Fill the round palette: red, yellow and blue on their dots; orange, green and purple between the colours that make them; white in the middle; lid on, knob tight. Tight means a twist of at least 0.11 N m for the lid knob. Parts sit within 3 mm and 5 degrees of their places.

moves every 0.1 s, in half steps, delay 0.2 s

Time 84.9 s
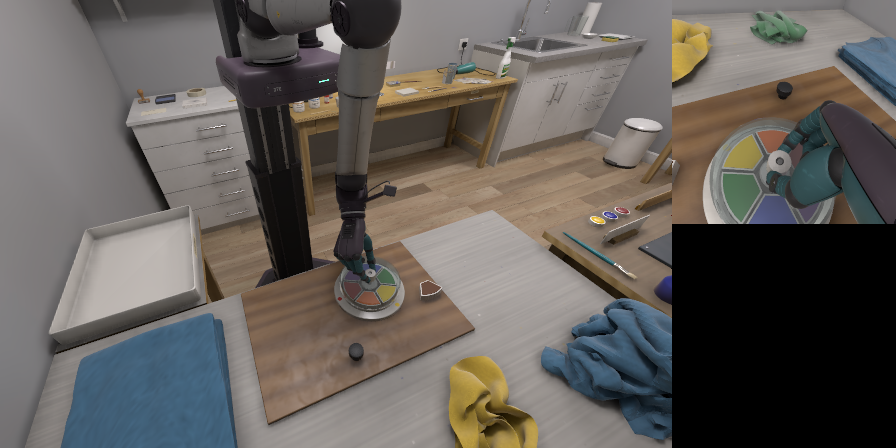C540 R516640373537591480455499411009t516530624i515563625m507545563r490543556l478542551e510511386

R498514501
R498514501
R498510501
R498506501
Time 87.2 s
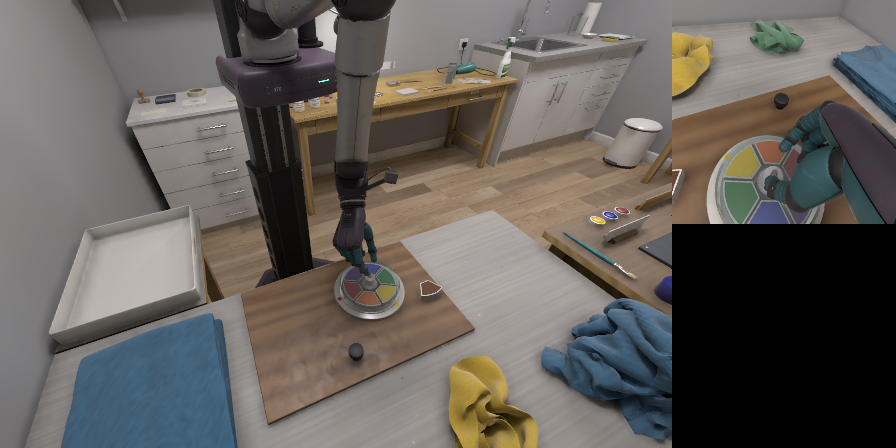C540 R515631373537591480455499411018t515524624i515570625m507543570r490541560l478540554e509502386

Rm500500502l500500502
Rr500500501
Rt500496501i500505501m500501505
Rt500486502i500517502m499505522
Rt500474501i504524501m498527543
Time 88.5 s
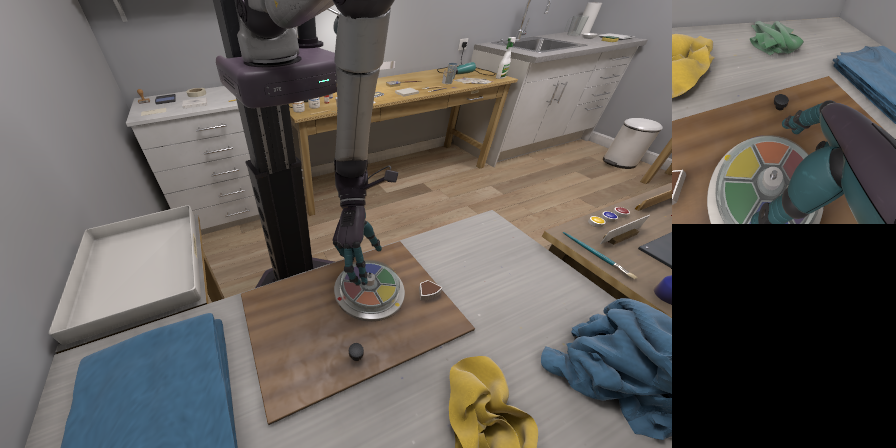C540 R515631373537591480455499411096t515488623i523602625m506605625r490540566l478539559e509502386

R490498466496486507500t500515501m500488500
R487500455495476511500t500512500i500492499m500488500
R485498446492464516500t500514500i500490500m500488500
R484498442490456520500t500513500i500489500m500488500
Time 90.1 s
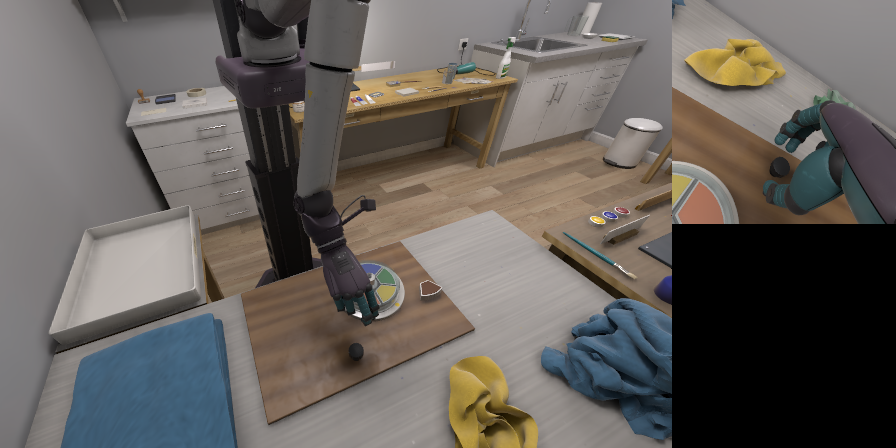C540 R509631343515599492542487410041t515519624i524575626m506575625r490540566l478539559e501499382

R487532455502442517500
R488542466504444518500
R492548475505450514500
R493550486503460511500
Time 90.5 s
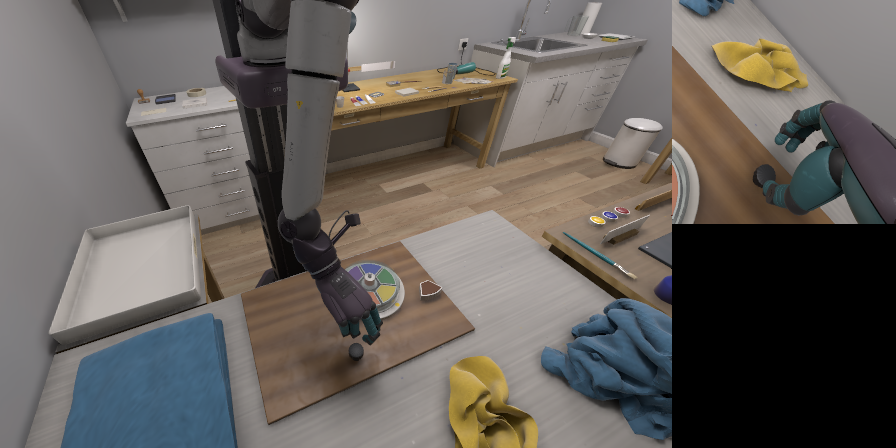C540 R506634334507600497569493428041t515519624i524575626m506575625r490540566l478539559e495502378

R496544493502472507500
R499534498501484504500
R498520499
hold
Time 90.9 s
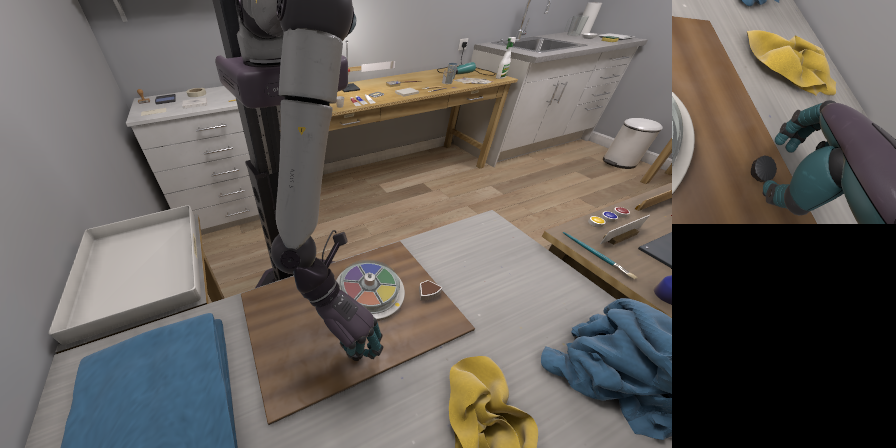C540 R505642330501600500584499446041t515519624i524575626m506575625r490540566l478539559e492511376

hold
hold
hold
R499512502
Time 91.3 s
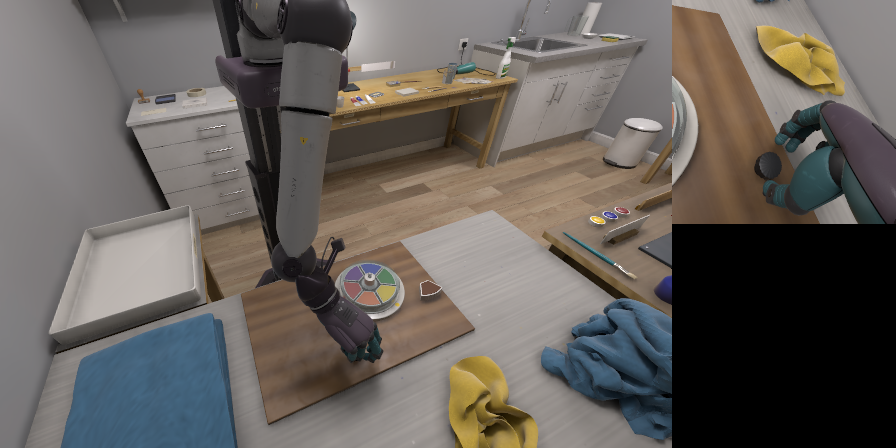C540 R505645330500600500586500449041t515519624i524575626m506575625r490540566l478539559e492513376

R501524502501498498500t500504500i500496500m500496500
R501532502i500497500m500498500
R499530502t500504500i500495500m500496500
R499520502t500510500i500494500m500490500
Rm500495500
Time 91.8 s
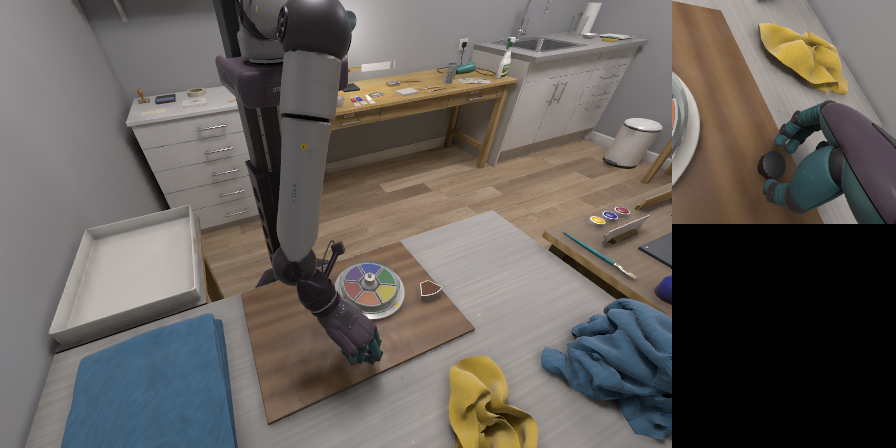C540 R505648330500600500586500450036t515521624i524573626m506573625r490540566l478539559e492516376

Rt500504500i500494500m500495500
Rt500501499i500499499m500498499
R499500502t500507498i499496499m500495498r500500499
R499494502t501514496i499494498m500493497r500500497l501500497
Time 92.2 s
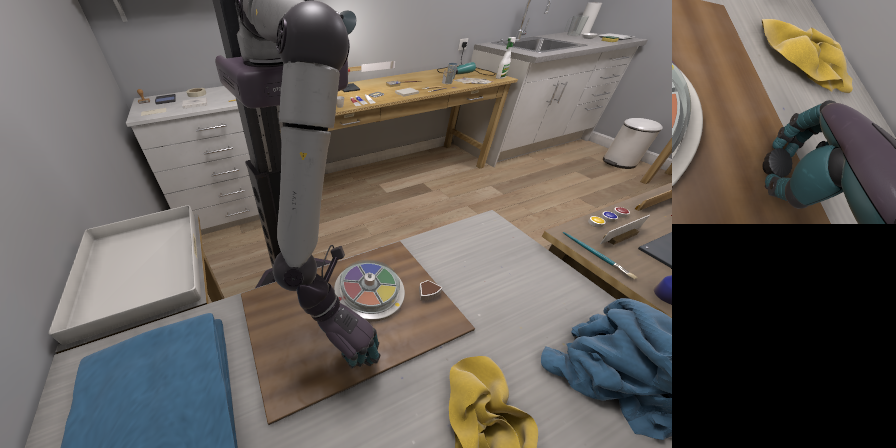C540 R505650330500600500586500450027t515526625i524567626m506568626r490540566l478539559e491519376

R498472501t502518495i499492498m500492497
R499448502500498500500r500500497
R499424504500482500500t501516496r500500497l501501498
R502414509500464500500l501501498
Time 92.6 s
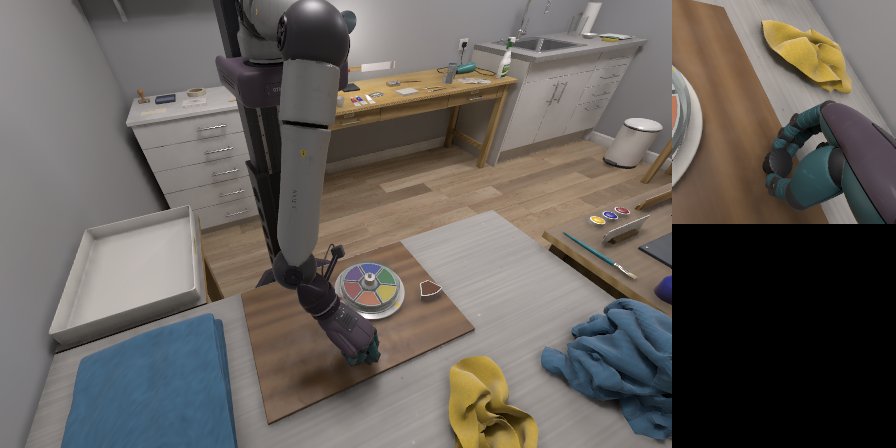C540 R506648330500600500586500450025t515527624i524567625m506567625r490540563l479539557e491518376

R502416517500444500500r500500497l500500498
R504426526500430500500r500500497l500500498
R507442537500422500500
R510454548502418501500r500501498l500501498
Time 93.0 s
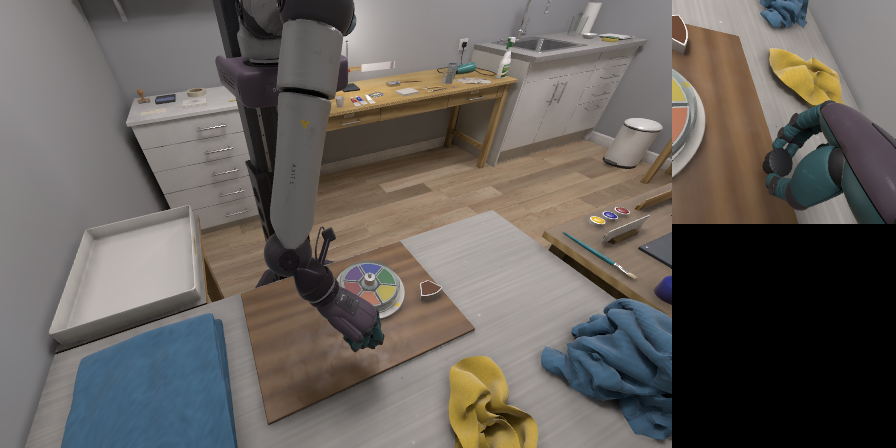C540 R506636332500600500595500468025t515527624i524567625m506567625r491540560l479540554e493508377

R512470557502416501500
R512482563502416501500
R514492566502416501500r499501498l500501499
R515496568501416498500
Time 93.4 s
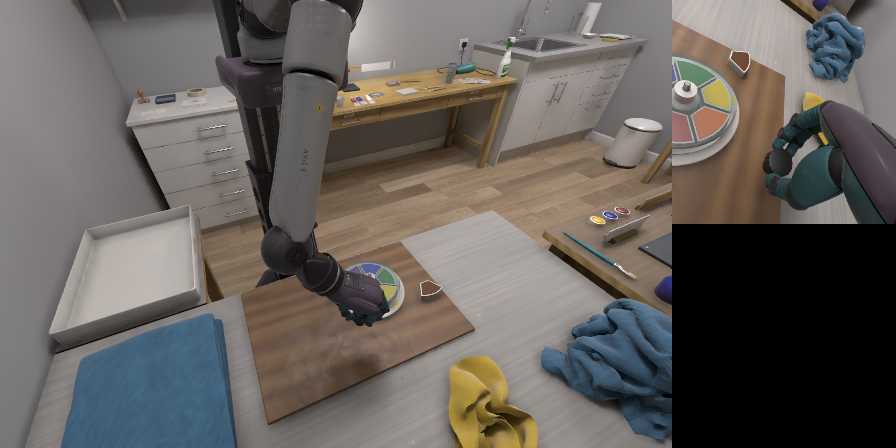C540 R508629339500600500599500512025t515527624i524567625m506567625r491541558l479541552e496504378

R516498566501416498500
R516498566500416500500r500502499l500501499
R516498566502416501500
R515498568502416501500
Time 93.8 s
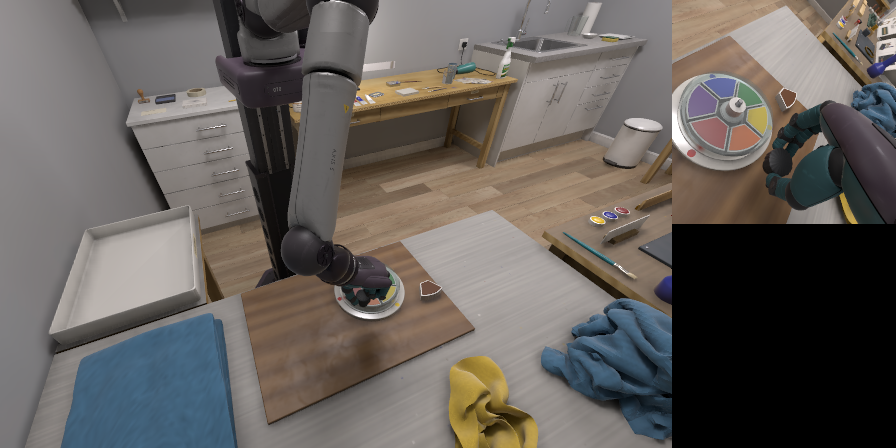C540 R510628349501600500583500556025t515527624i524567625m506567625r490542556l478542551e502506381

R513498568502416501500
R515498568500416500500
R515500568500418500500
R516504566500420500500
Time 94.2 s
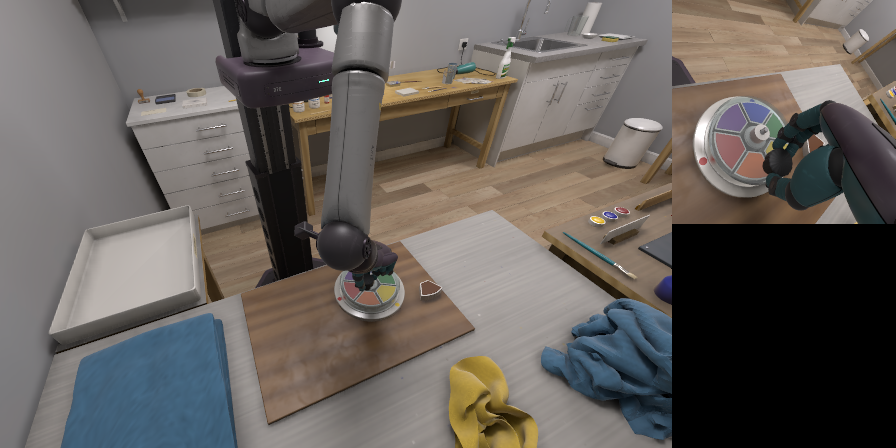C540 R513628360500600500549500587025t515527624i524567625m506567625r490543556l478542551e510507386

R512514557500436500500
R509522546502454501500
R505520528
R502512515500488500500
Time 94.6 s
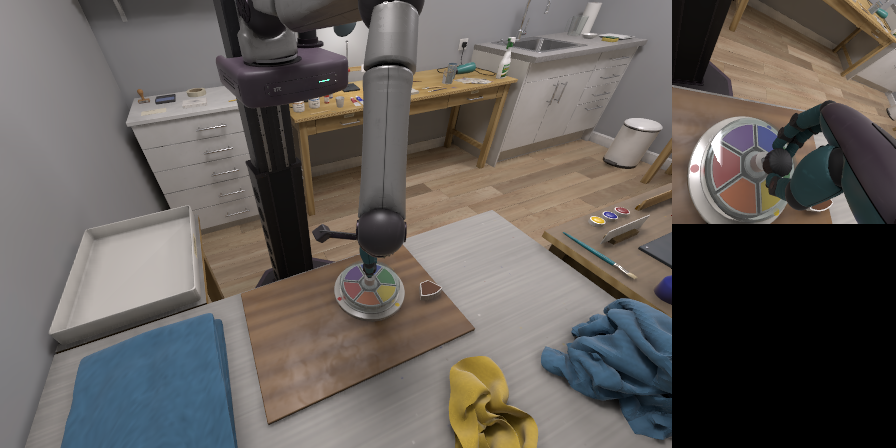C540 R516630370501600500510500599025t515527624i524567625m506567625r490543556l478542551e520508394

R498504506500496500500
hold
hold
hold
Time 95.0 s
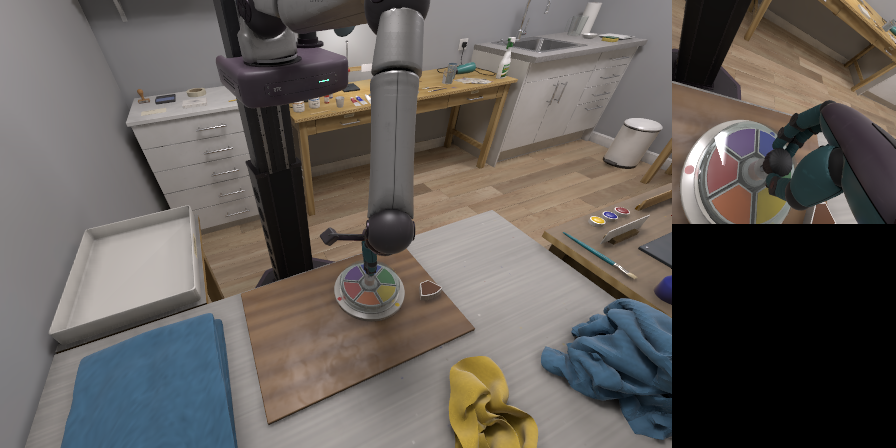C540 R516632372500600500502500600025t515527624i524567625m506567625r490543556l478542551e522510396

hold
R498500501
R498504501499500498500
R498508501
R498510501
R498512499
R500514500
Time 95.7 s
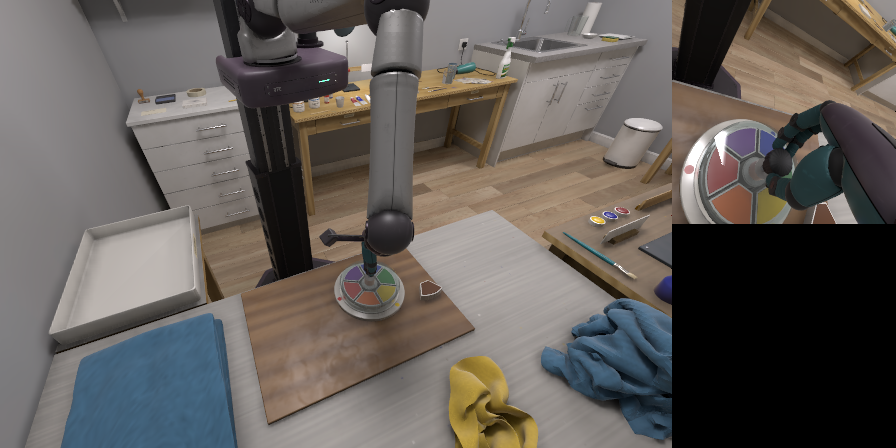C540 R516633373501600500502500600025t515527624i524567625m506567625r490543556l478542551e522510396

R498514501
R498514501
hold
hold
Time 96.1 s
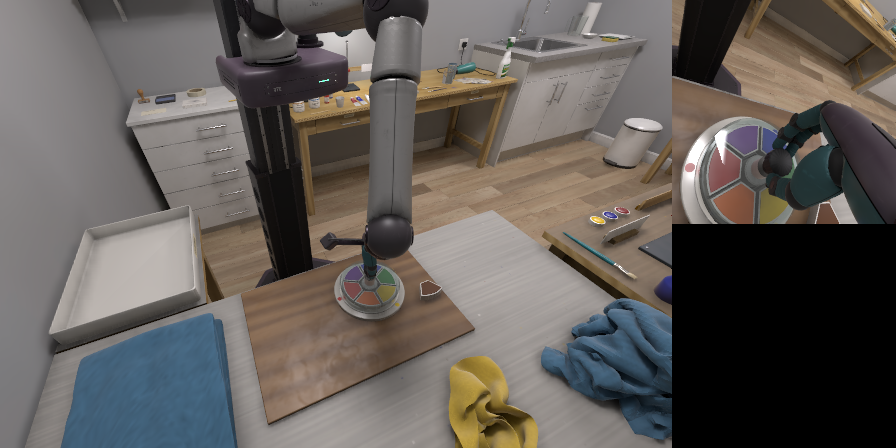C540 R516635373501600500502500600025t515527624i524567625m506567625r490543556l478542551e522512396

R498498501
hold
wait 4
R498500499499544502500
R498500499499586502500
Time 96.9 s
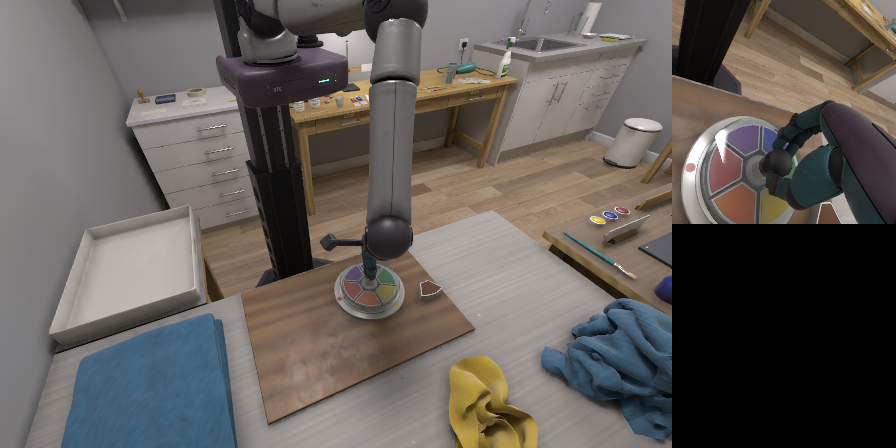C540 R516635373501600500502500600025t515527624i524567625m506567625r490543556l478542551e522513396

R496500501500620500500
R496500501500634500500
R496500501500640500500
R498500501500642500500
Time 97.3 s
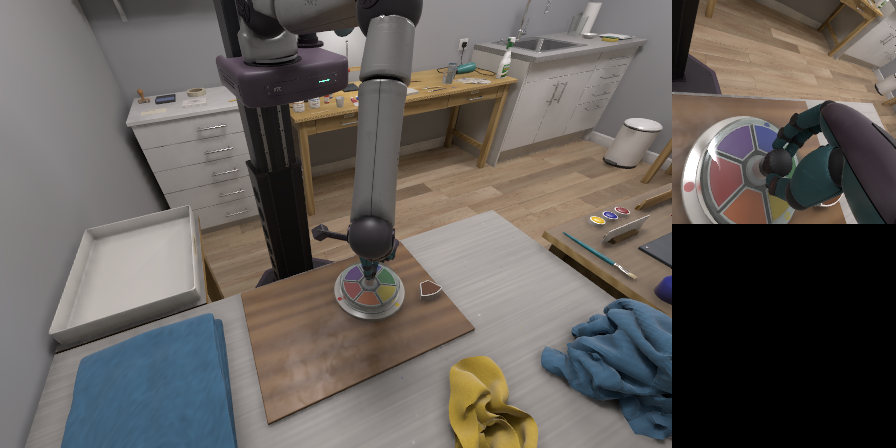C540 R516635373500600499537501593025t515527624i524567625m506567625r490543556l478542551e518510392

R498500501501642498500
R498500501501640498500
R498500501501634498500
R498500501500626500500
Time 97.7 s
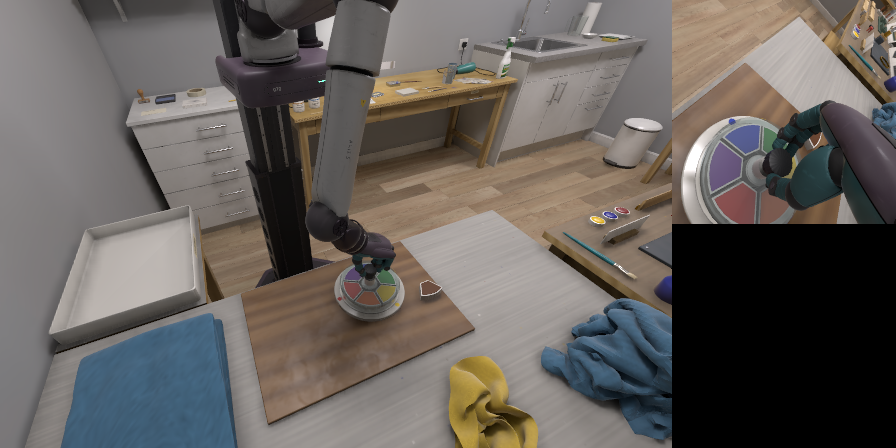C540 R516635373500600499591500540025t515527624i524566625m506566625r490543556l478542551e509502386

R497500503500620500500e499488502
R497500503500616500500
R498500501499614502500
R498500501499612502500
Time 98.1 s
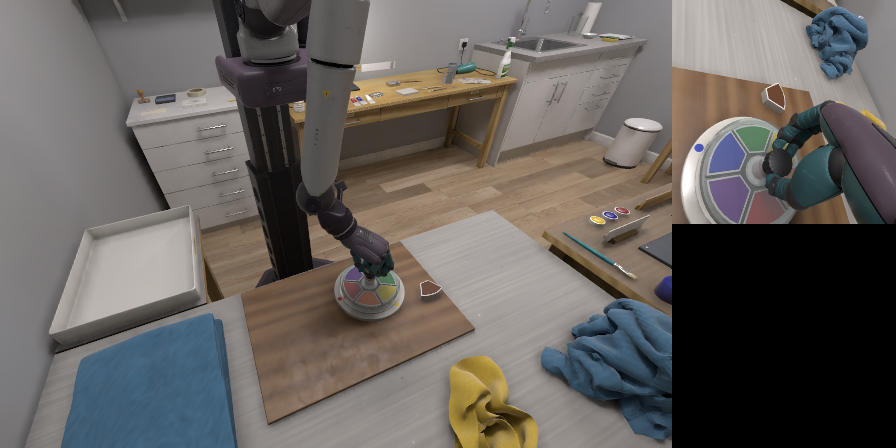C540 R516635373500600500595500470025t515526624i524566625m506566625r490543556l478542551e503498383

R498500501498610501500
R498500501498610501500t503516496m500493498e578500558
R498500501498608501500
R499500502498606501500
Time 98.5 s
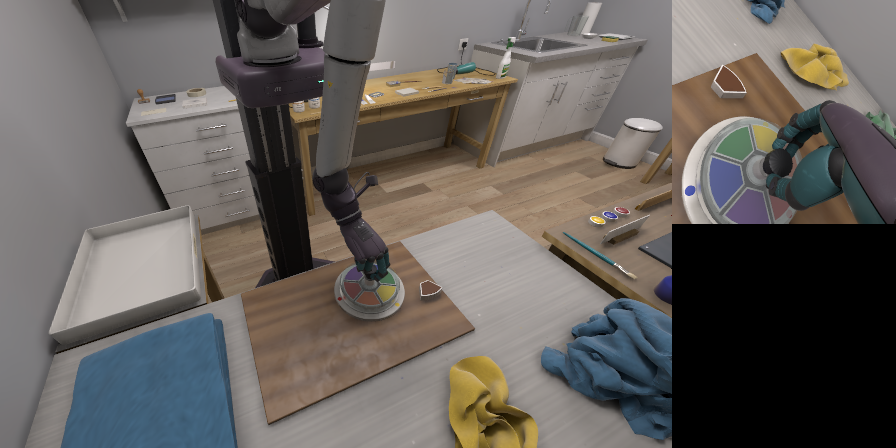C540 R516635373500600501560500420025t515526624i524566625m506566625r490543556l478542551e509497387

R499500502498602501500
R499500502498598501500e554496556
R500500500498592499500
R500500500498590499500
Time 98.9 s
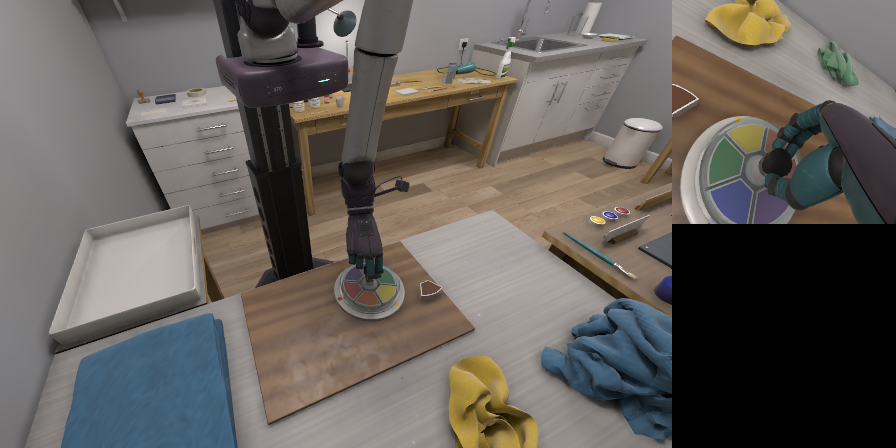C540 R516636373500600500505500400025t516526624i524566625m506566625r490543556l478542551e521497397

R500500500500594500500
R500500500500602500500
R500500500500616500500
R500500500502628501500
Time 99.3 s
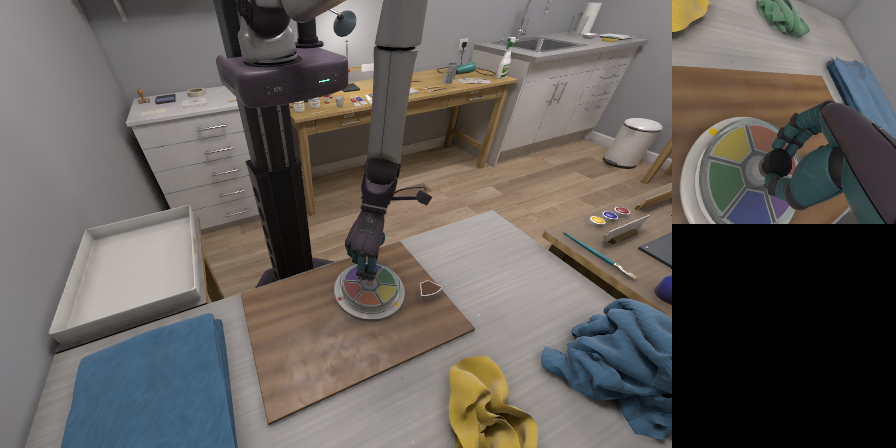C540 R516636373500600499455499410025t516526624i524566625m506566625r490543556l478542551e525496402

R500500500502636501500
R498500499502640499500
R498500499502640499500
R498500499502634499500
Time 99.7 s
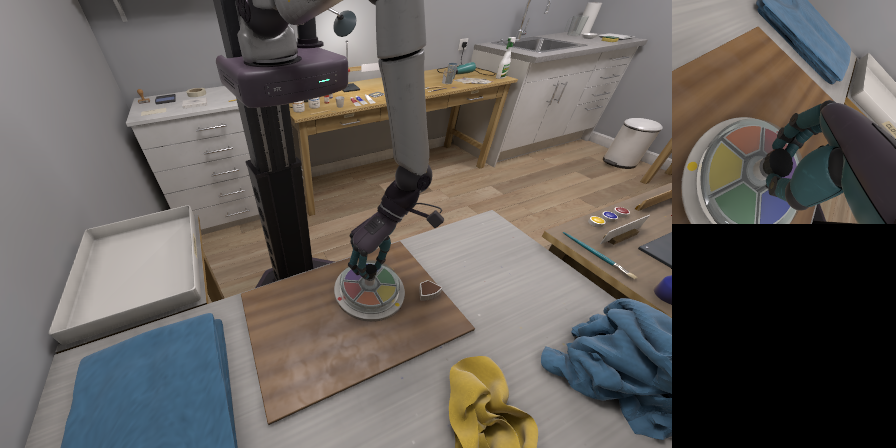C540 R516636373500600499410499457025t515527624i524566625m506566625r490543556l478542551e518499393

R498500499502598501500
R498500499502556501500
hold
hold
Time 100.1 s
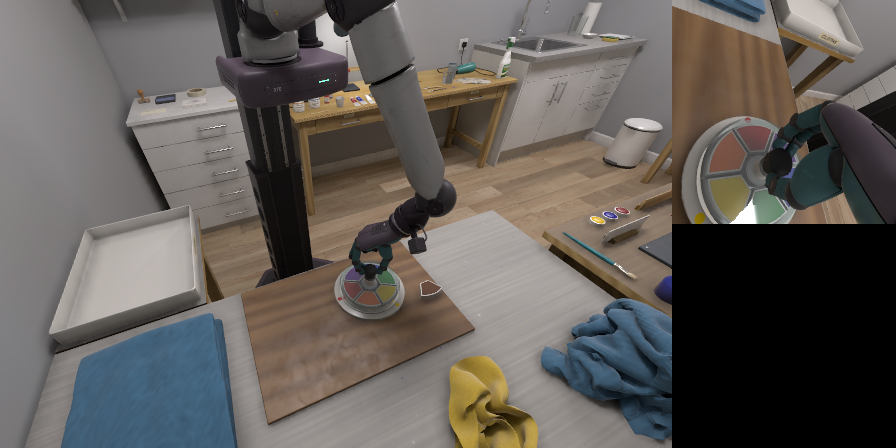C540 R516636373500600499404500527025t515527624i524567625m506566625r490543556l478542551e507506384

hold
hold
R498500499500502500500t500508498i499496499m500496499
Rt501500500i500500501m500499500
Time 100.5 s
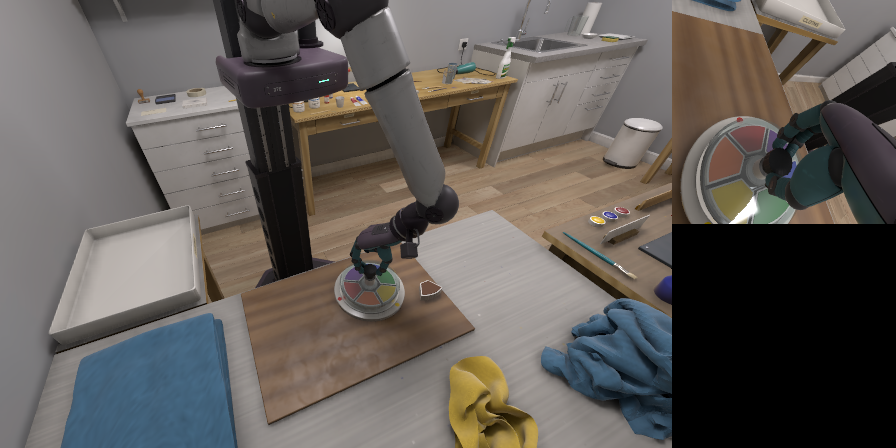C540 R516636373500600500407500537025t516527624i524567625m506566625r490543556l478542551e505507383

Rt500498500i500502500m500502500
R498500499500492500500t500496500i500504500m500504500
R498502499500456500500t500495500i500505499m500506500r500499502l500499501e528486520
R496500501500414500500t500495500i500505500m500506500r500496503l501498505
R498498501500380500500t500497500i500502500m500503500r500499505l500498503
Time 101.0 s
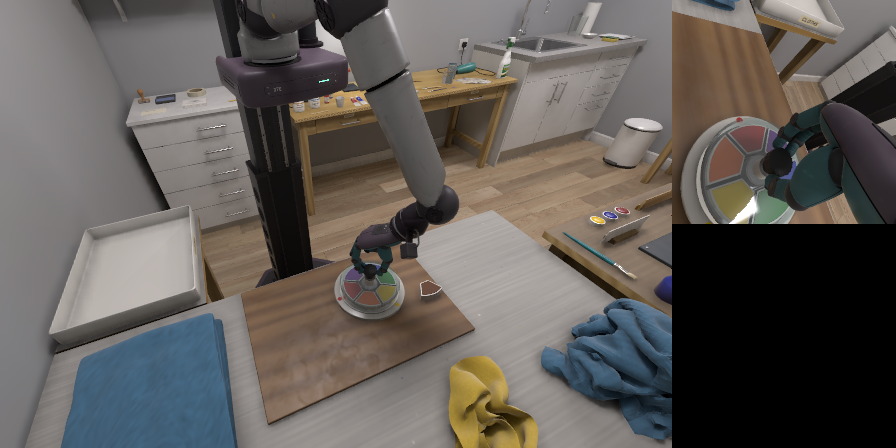C540 R516636373500600500407500537029t516525624i524569626m506569626r490543556l478542551e505507383

R497498503500364500500r500499504l501498505
R499498504500360500500m500499500r500501505l500500503e575456569
R499498504500358500500r500499505l500500503
R499498504500364500500r500499504l500500502
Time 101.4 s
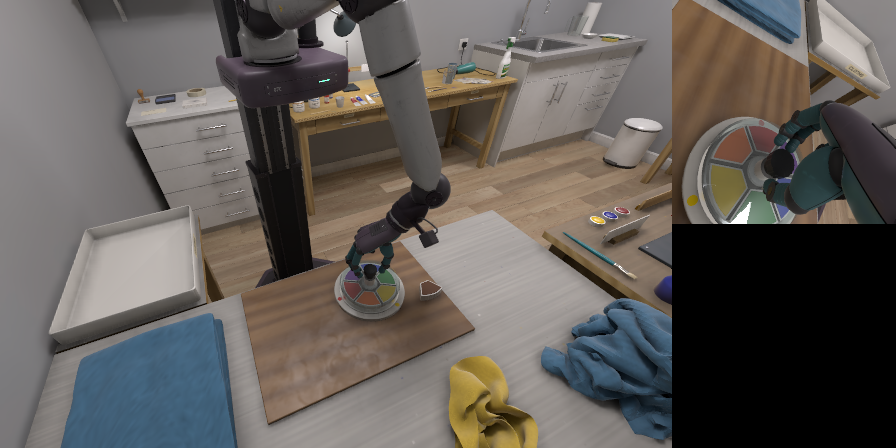C540 R516636372500600500401500483038t515520624i524573625m506574626r490541560l478540555e513502389

R499496504500374500500r500500502e576484588
R496496507501386502500r500500501l501500501
R494498507501396502500l501500501
R494498507501402502500r500500501
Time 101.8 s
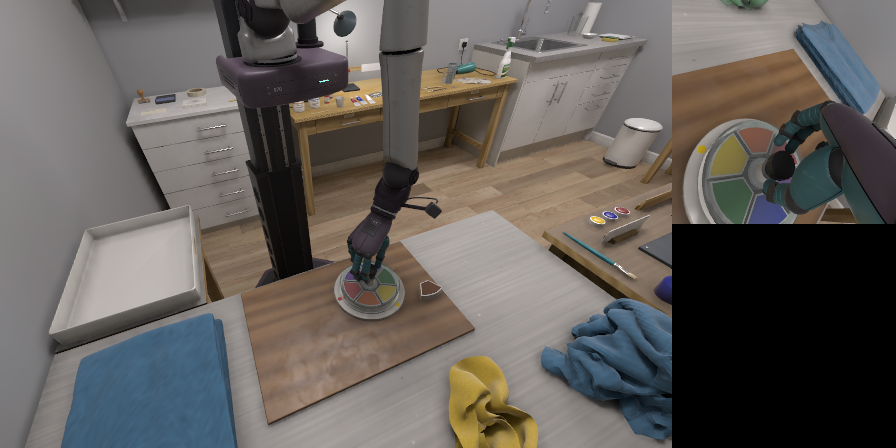C540 R516636372500600499440499420038t515520624i524573625m506573626r490540565l478540558e525497401

R495500505502402501500
R497500505502400499500l500499501
R499500504501398496500
R498500506501394496500
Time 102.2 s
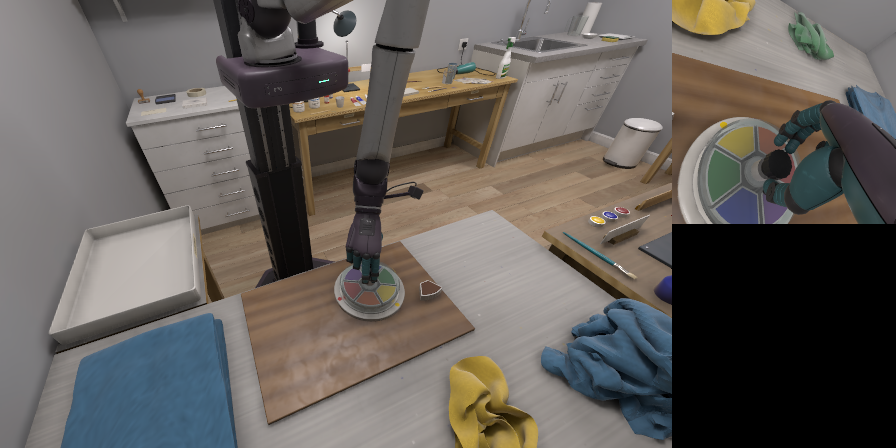C540 R516636372498600499492499400038t515520624i524573625m506573626r490540566l479540559e527497404

R499500504501392496500
R497500503501390496500
R498498501501390498500
R496498501501390498500
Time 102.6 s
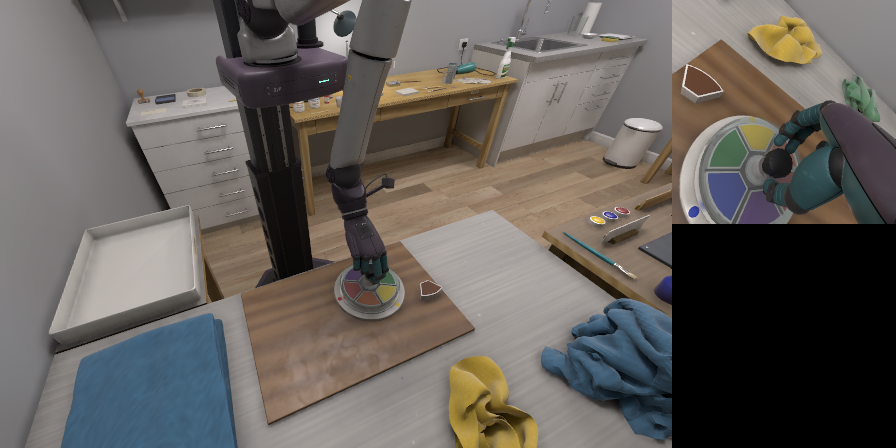C540 R516636373499600499548500412038t515520624i524573625m506573626r490540566l479539560e518498394

R496498501501390498500e457504468
R494498498501390498500
R494498498502388499500
R494500498502380501500e506526500
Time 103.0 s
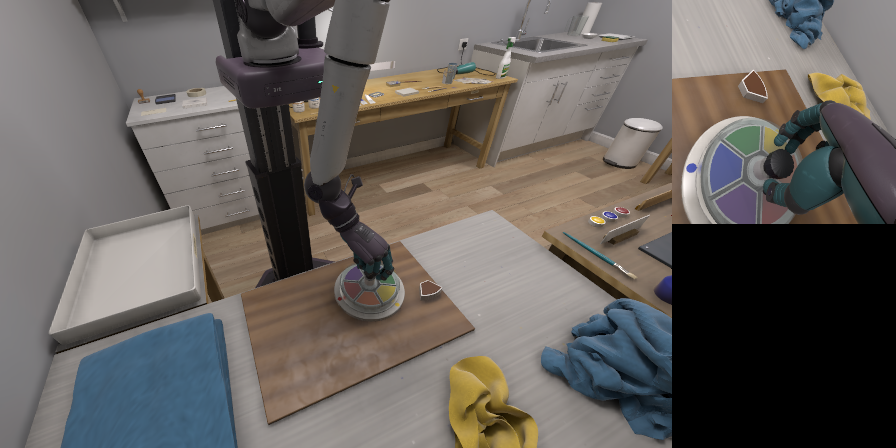C540 R516636373499600499589500455038t515520624i524573625m506573626r490540566l479539560e510499387

R495500497500370500500
R496500499500362500500
R496498499502358501500
R496498499501358502500
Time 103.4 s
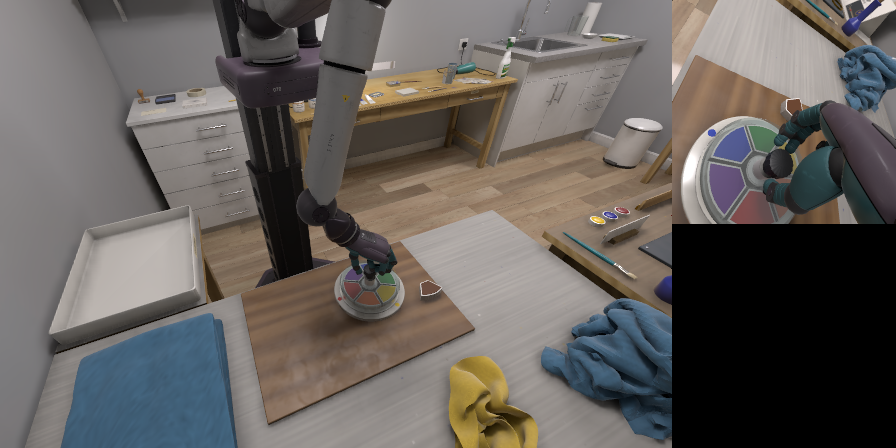C540 R516636373500600499598500518038t515520624i524573625m506573626r490540566l479539560e509502386

R496498499501358502500m500499500
R498498499501358502500t500505499i499497499m500497499r500500499l500500499
R498498499501364502500t500504500i499495500m500495500r499500500l500501500
R500498500502400501500i500497500m500498500
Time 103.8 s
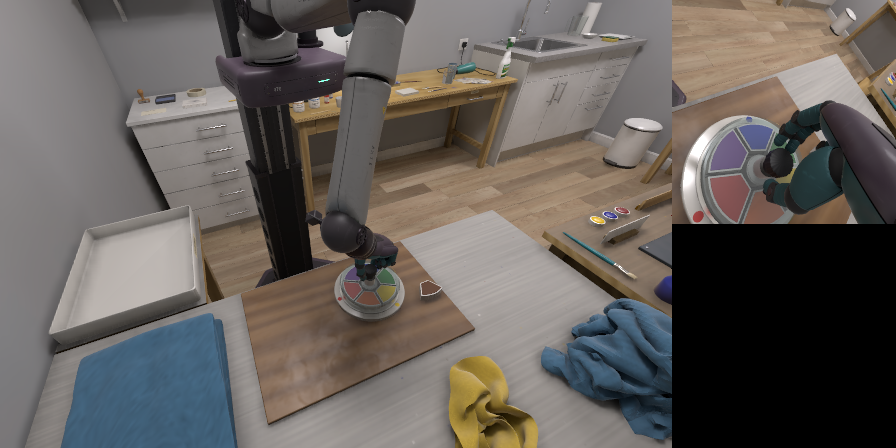C540 R516636372500600499557501582038t515520624i524573625m506573626r490540566l479539560e517509391

Rt500504499i500498500m500498499r500500499l500500499
Rt499503500i500496500m500495500r501500500l501500500
R498500501500500500500t499503500
R498500501500542500500t500498500i500501500m500501500
